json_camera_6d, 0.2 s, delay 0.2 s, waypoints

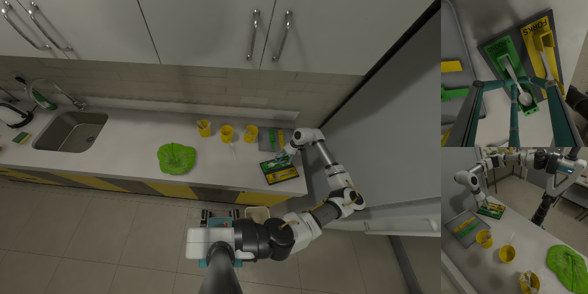R 414 105 1044, -15 59 79, -61 58 -54, 4, tips 0 -7 199, 12 7 200, -5 2 199. Base. Camera 1004, -1 -48 -88
{"arm": {"position": [0.414, 0.105, 1.044], "rotation": [0.777, 0.565, -0.277, -0.612, 0.577, -0.541], "gripper": 0.004, "thumb": [0.000, -0.007, 0.199], "index": [0.012, 0.007, 0.200], "middle": [-0.005, 0.002, 0.199]}, "base": [0.000, 0.000, 0.000]}

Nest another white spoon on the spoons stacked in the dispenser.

{"arm": {"position": [0.414, 0.107, 1.047], "rotation": [0.777, 0.565, -0.277, -0.613, 0.577, -0.540], "gripper": 0.000, "thumb": [0.000, -0.002, 0.198], "index": [0.003, 0.000, 0.196], "middle": [0.001, -0.001, 0.197]}, "base": [0.000, 0.000, 0.000]}
